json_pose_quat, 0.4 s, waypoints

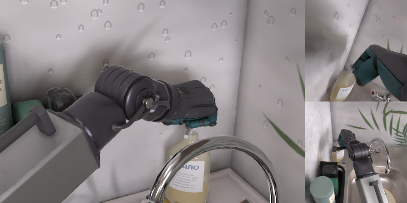R 904 -359 180, 51 2 -86, 68 -63 38, 0, tips 22 45 80, 17 53 120, 6 37 87, -9 32 78, -20 32 70. Camera 121 -541 594, 86 28 -43, 32 -95 2
{"arm": {"position": [0.904, -0.359, 0.180], "rotation": [0.102, 0.869, 0.419, 0.241], "gripper": 0.000, "thumb": [0.022, 0.045, 0.080], "index": [0.017, 0.053, 0.120], "middle": [0.006, 0.037, 0.087], "ring": [-0.009, 0.032, 0.078], "little": [-0.020, 0.032, 0.070]}}

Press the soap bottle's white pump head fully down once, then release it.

{"arm": {"position": [0.905, -0.360, 0.171], "rotation": [0.096, 0.872, 0.418, 0.236], "thumb": [0.021, 0.045, 0.080], "index": [0.018, 0.048, 0.119], "middle": [0.006, 0.036, 0.087], "little": [-0.019, 0.032, 0.071]}}
